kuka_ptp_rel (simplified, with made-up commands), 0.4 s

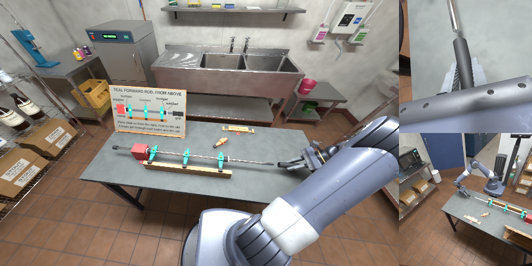R joints 49 52 74 27 89 31, 403 -239 919, -1 69 -73, 100 2 0, 24. Torso joints 502. Base. Head 8 48. Camera 19 163 1526, 66 9 -74, 14 -99 0

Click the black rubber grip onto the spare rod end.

PTP_REL {A1 -0.34, A2 0.00, A3 1.24, A4 0.97, A5 0.11, A6 -0.27}
GRIP(1.0)
